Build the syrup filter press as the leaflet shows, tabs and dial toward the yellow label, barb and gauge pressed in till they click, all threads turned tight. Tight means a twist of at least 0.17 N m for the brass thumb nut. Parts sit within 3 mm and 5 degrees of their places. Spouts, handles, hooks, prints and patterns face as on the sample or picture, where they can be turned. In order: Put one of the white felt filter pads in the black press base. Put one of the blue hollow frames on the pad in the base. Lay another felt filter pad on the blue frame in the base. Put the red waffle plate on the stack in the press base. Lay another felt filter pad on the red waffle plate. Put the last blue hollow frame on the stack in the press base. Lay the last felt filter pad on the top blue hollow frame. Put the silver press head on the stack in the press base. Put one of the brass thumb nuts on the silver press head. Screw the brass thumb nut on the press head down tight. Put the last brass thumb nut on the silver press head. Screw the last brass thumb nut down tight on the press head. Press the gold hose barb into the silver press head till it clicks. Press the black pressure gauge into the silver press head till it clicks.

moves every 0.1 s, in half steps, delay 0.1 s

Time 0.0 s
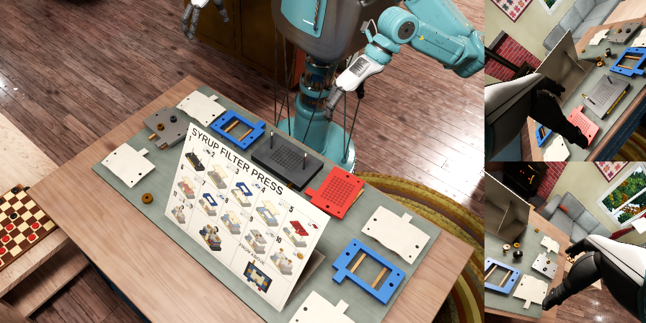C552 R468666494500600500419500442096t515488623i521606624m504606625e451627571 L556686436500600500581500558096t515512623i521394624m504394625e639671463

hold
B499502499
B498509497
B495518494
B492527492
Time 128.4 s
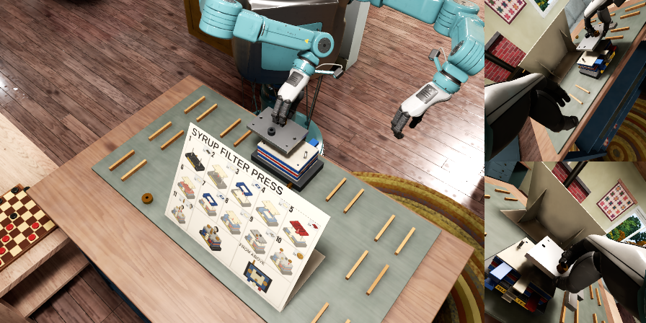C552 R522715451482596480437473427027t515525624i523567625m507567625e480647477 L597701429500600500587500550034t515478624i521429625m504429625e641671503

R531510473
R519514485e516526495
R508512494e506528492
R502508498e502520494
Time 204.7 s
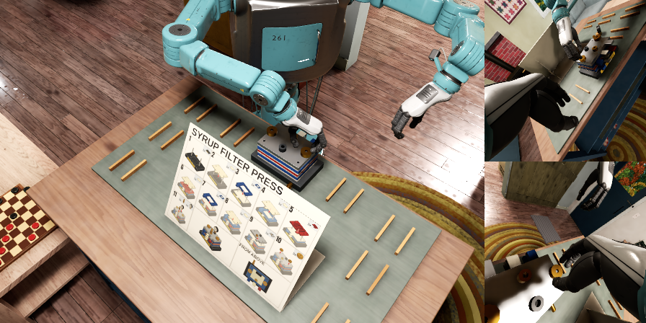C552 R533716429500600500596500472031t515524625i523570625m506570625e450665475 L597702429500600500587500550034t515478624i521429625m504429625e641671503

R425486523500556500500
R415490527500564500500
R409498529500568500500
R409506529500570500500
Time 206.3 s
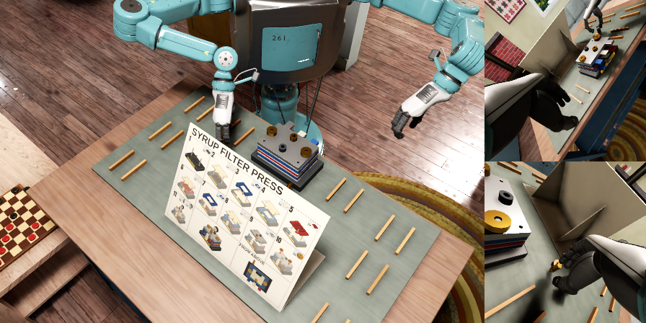C552 R478729451500600500478500402029t515525625i523569625m507569625e416660496 L597701429500600500587500550034t515478624i521429625m504429625e641671503

hold
hold
hold
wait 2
R497508486
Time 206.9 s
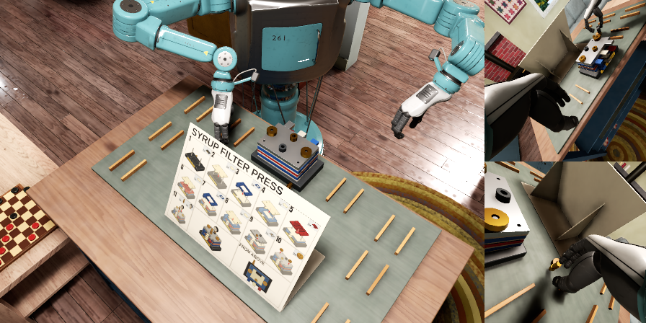C552 R477729451500600500477500403029t515525625i523569625m507569625e416661497 L597701429500600500587500550034t515478624i521429625m504429625e641671503

R493516472
R491524462e508504490
R491530464
R495534478
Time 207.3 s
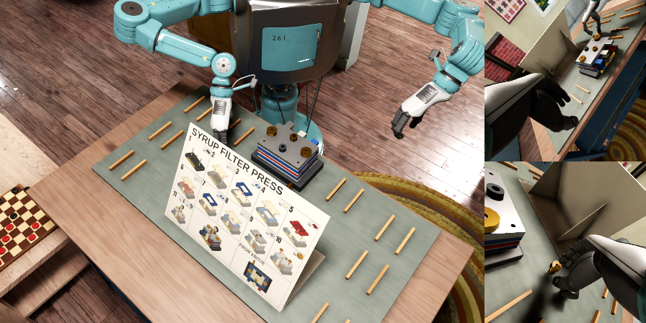C552 R476732446500600500477500403029t515525625i523569625m507569625e416662495 L597701429500600500587500550034t515478624i521429625m504429625e641671503

R496534492
R498530498
R500524500
hold
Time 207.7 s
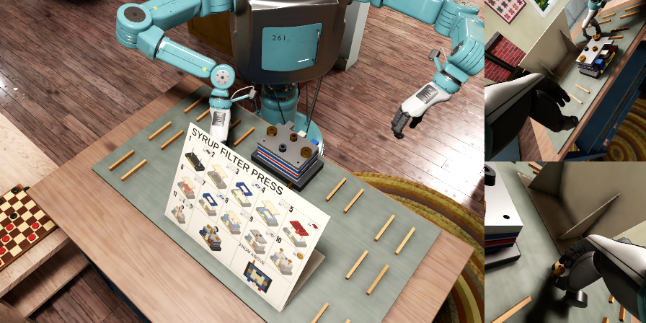C552 R476739443500600500477500403029t515525625i523569625m507569625e417665494 L597702429500600500587500550034t515478624i521429625m504429625e641671503

R500504500
hold
Rt500506500i500495500m500495500
hold
Ri500495500m500495500
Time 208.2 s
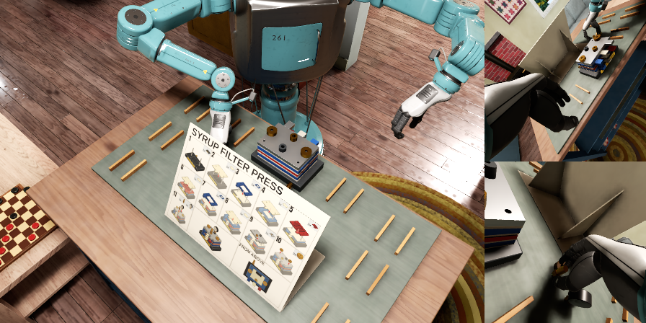C552 R476741443500600500477500403027t515526625i523568625m506568625e418665493 L597701429500600500587500550034t515478624i521429625m504429625e641671503

Rt500505500i500495500m500495500
Rt500505500i500495500m500495500
Rt500505500i500495500m500495500
Rt500505500i500495500m500494500
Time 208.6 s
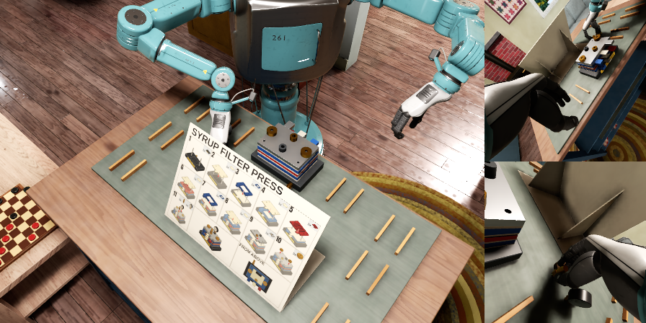C552 R476741443500600500477500403013t515533625i523561626m506561626e418665493 L597701429500600500587500550034t515478624i521429625m504429625e641671503

Rt500501500i500494500m500494500
Rt500504499i500498499m500498499
Rt501509497i499498499m500498498
Rt501515495i499497498m499497497
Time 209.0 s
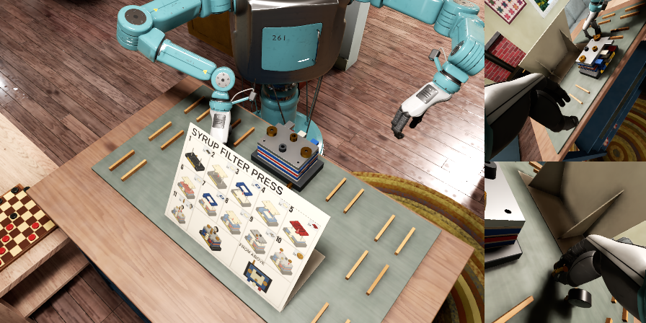C552 R476741443500600500477500403009t515533625i524557626m507557626e418665493 L597701429500600500587500550034t515478624i521429625m504429625e641671503

Ri499495498m499495497
Ri499493498m499493497
hold
hold
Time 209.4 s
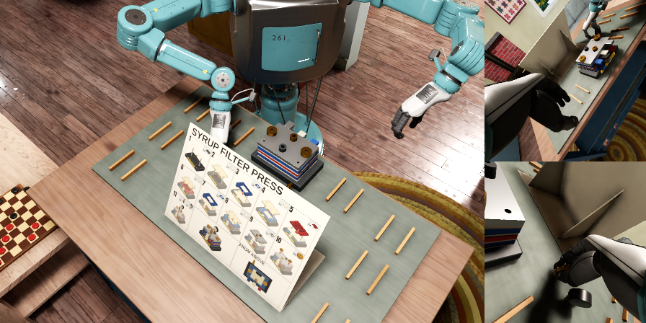C552 R476741443500600500477500403006t516537624i524558625m506558625e418665493 L597701429500600500587500550034t515478624i521429625m504429625e641671503

R500484500
R502470500
R510458500
R520454501500498500500e510470496
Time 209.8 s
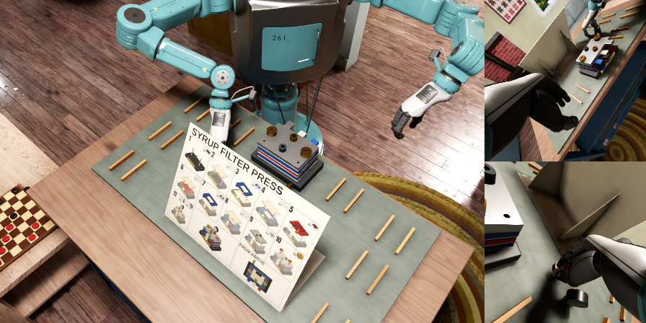C552 R476738443500600500477500403006t516537624i524558626m506558625e417664494 L597701429500600500587500550034t515478624i521429625m504429625e641671503

R540440504500496500500
R558426506500494500500
R574416509500492500500
R582414511502492500500e559444474
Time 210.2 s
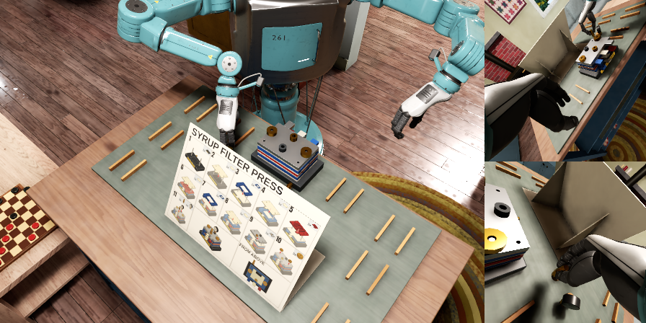C552 R483726444500600499480499402006t516537624i524558626m506558625e421657492 L597701429500600500587500550034t515478624i521429625m504429625e641671503

R590418511502494500500e567442473
R598430510500496500500e581450469
R604458504500496500500e589464465
R602486496500496500500
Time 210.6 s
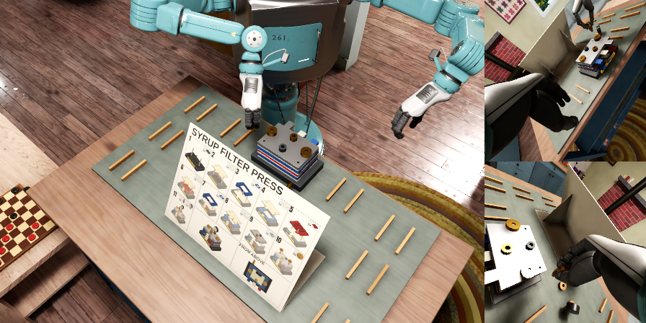C552 R502709446500600500484500401006t516537624i524557626m506558625e435646486 L597701429500600500587500550034t515478624i521429625m504429625e641671503

R586506491
R566518493500498500500
R542518494
R524514497
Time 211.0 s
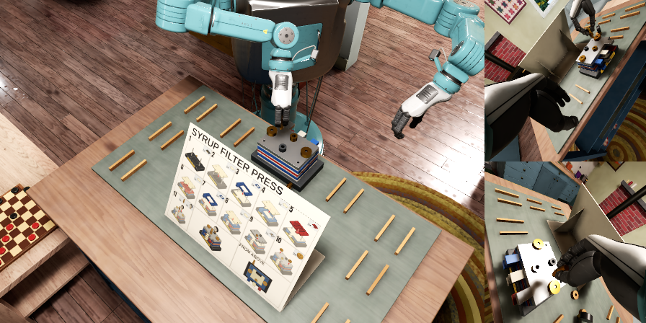C552 R520709445499600500486500401006t516537624i524557626m506558625e452645480 L597701429500600500587500550034t515478624i521429625m504429625e641671503

R512508498
hold
hold
R500500500
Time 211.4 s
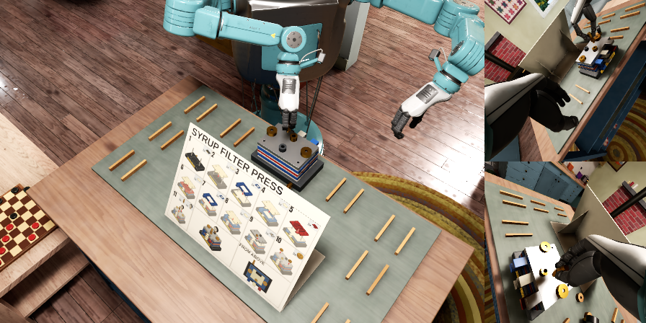C552 R523711445500600500486500401006t516537624i524557626m506558625e456646478 L597701429500600500587500550034t515478624i521429625m504429625e641671503

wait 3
R508502498496498498500
R516504497494498496500
R520506497494500496500
R518508497494500496500t500511497m500494498
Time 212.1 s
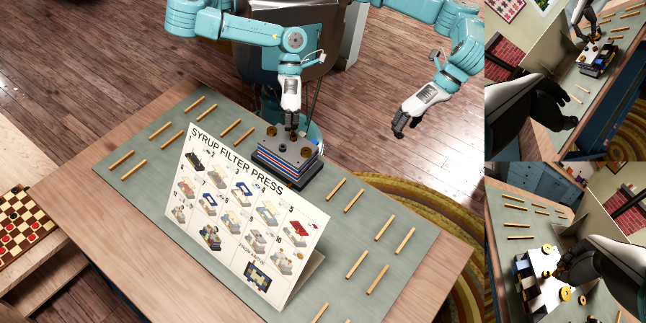C552 R525711444502600498487498401006t516537624i524557626m506558625e456647478 L597702429500600500587500550034t515478624i521429625m504429625e641671503

R512508498
R504510500
hold
hold
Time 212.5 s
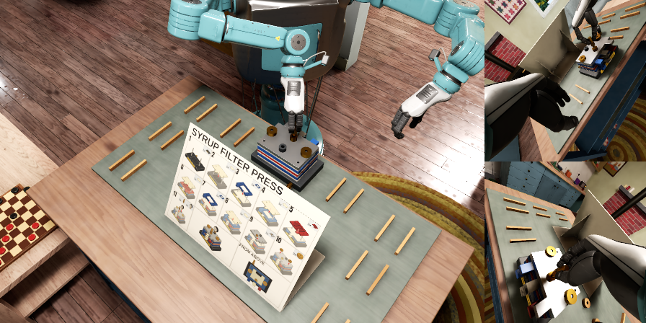C552 R528713444503600496487496401006t515537625i524557626m506558626e458648477 L597701429500600500587500550034t515478624i521429625m504429625e641671503

hold
R500502500e502494502
R500504500
R500506500
R500506500
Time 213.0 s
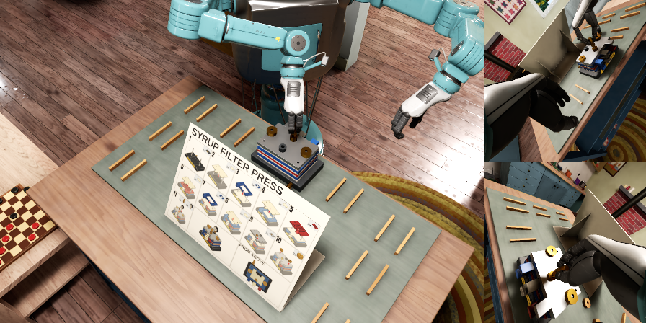C552 R527714444503600495487496401006t515537625i524557626m506558626e459647477 L597702429500600500587500550034t515478624i521429625m504429625e641671503

R500506500t500511496i498493497
R500506500
hold
hold
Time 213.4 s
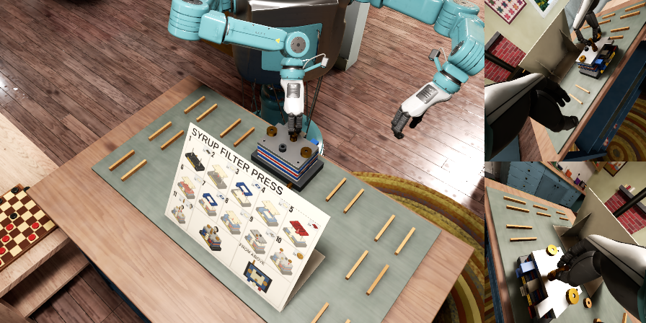C552 R527715444503600495487496401006t515536624i523557625m506558626e459648477 L597701429500600500587500550034t515478624i521429625m504429625e641671503

hold
R502504500t502517494i499491497m500492496
R502508500t502519493m500491495
R500512500i498490496
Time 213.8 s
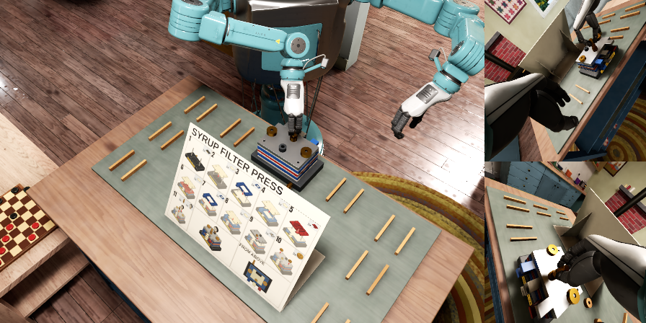C552 R528716444503600495487496401006t515537624i524557625m506557625e459648477 L597701429500600500587500550034t515478624i521429625m504429625e641671503

R500512500
R500512500
R500514500
hold
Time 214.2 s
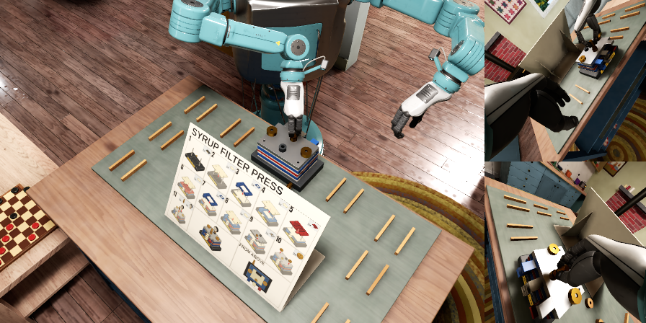C552 R528717444503600495487495401005t515537624i523556625m506557625e459649476 L597701429500600500587500550034t515478624i521429625m504429625e641671503

hold
R500518500t502521492m500490496
R500522500i498490496
R500524502t503521492
R500524502t503522491i499491496
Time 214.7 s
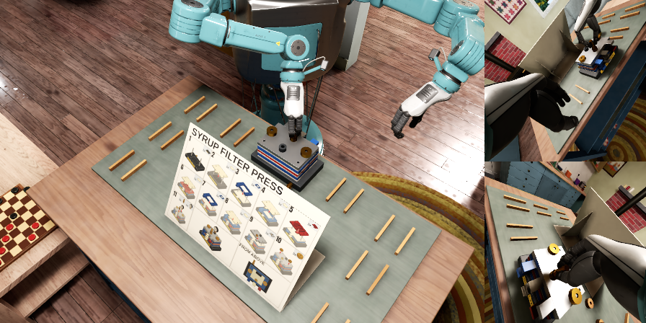C552 R528717444503600494487495401005t515537624i523556625m507557625e459650476 L597701429500600500587500550034t515478624i521429625m504429625e641671503

hold
hold
R500512500t502519493i498492498m499490496
R502502500t502518494i498493498m499491497
R502496500t502516494
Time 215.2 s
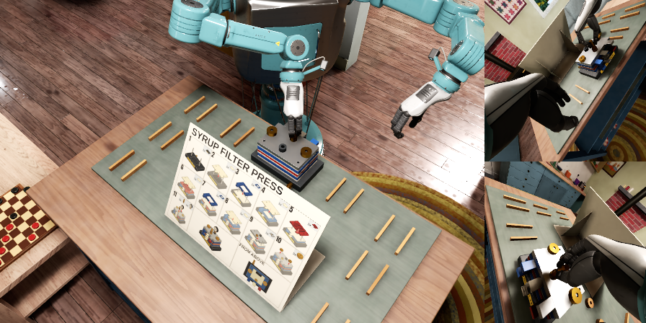C552 R527717444503600495487495401005t515537624i525556625m507558625e459650476 L597701429500600500587500550034t515478624i521429625m504429625e641671503

R502494500i498493497
Rt502515494m499492496
Rt501515495
Ri498494498
Rm499493497
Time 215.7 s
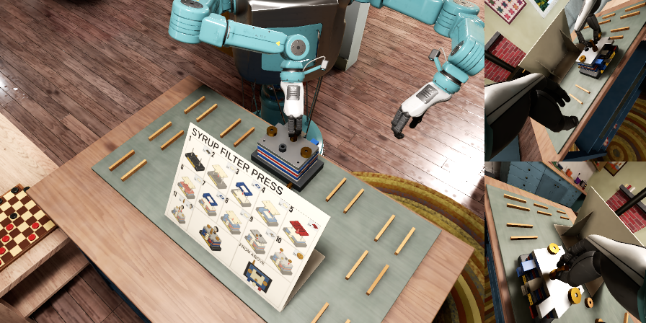C552 R528717444503600496487496401005t515537624i524557625m506558625e459650476 L597701429500600500587500550034t515478624i521429625m504429625e641671503

hold
R500500500
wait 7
Rt501510497i499495498m500495498
Rt500503499i500499499m500498499
Rt500499500i500501500m500501500
Rt500499500i500502500m500502500
Rt500498500i500502500m500502500
Rt500498500i500502500m500502500
Rt500494500i500506500m500506500
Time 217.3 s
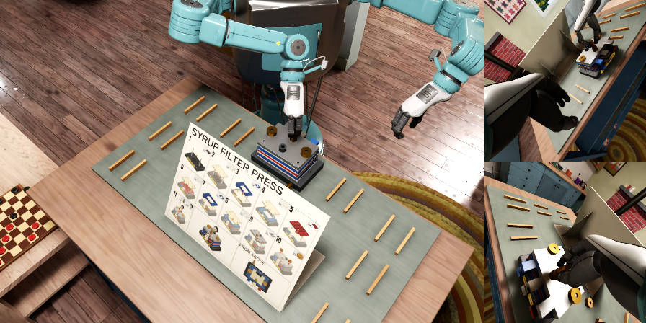C552 R528717444503600495487496401011t514534625i524559625m506560626e459650476 L597701429500600500587500550034t515478624i521429625m504429625e641671503

Rt501492500i500508500m500507500
Ri500506500
Rm501502500
Rt500499500
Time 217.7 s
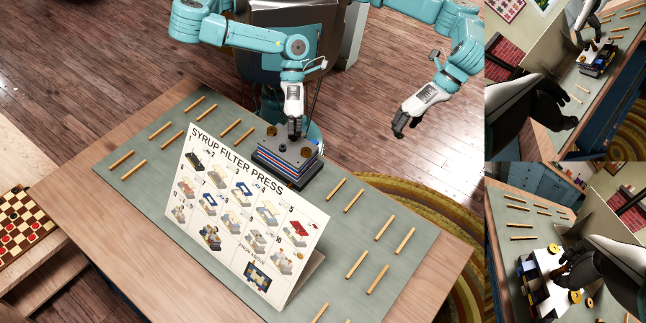C552 R527717444503600495487496401025t515527625i524567625m506567625e459650476 L597701429500600500587500550034t515478624i521429625m504429625e641671503

hold
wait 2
R500480500
R500462500t500498500i500502500m500502500
R496456500t500497500i500504500m500504500
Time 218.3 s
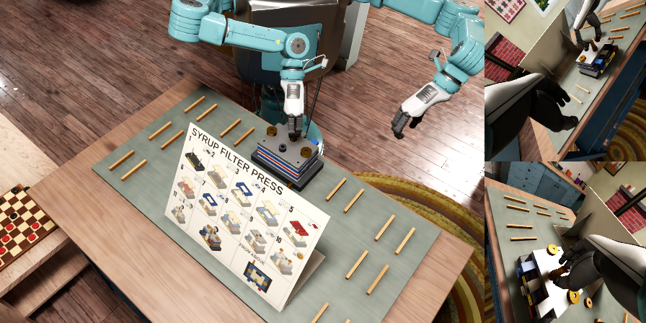C552 R528714444503600495487496401026t515526625i524567625m507567625e459649477 L597702429500600500587500550034t515478624i521429625m504429625e641671503

R488466502t500497500
R462484503i500502500
R434500504t500502500i500497500m500497500e437498518
R402516502t500505499i500498500m500497499e413508527
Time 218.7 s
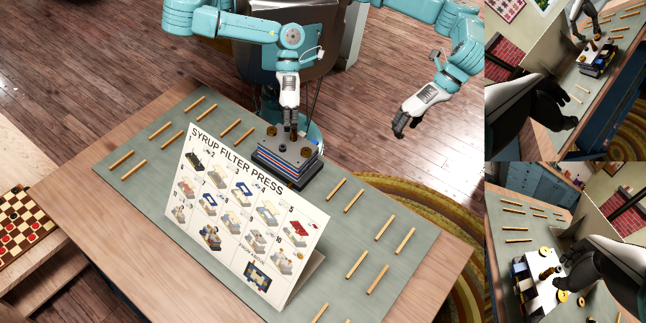C552 R522709444503600495487496401032t515524625i524571625m507571626e454646479 L597702429500600500587500550034t515478624i521429625m504429625e641671503

R384530504502500502500t501507499i499498500m500497499e395518536
R374540501504500502500t500504499m500499499e388530546
R374544499506500502500t500498500i500501500m500502500
R378542499506500504500t500494501i501502500m500503501
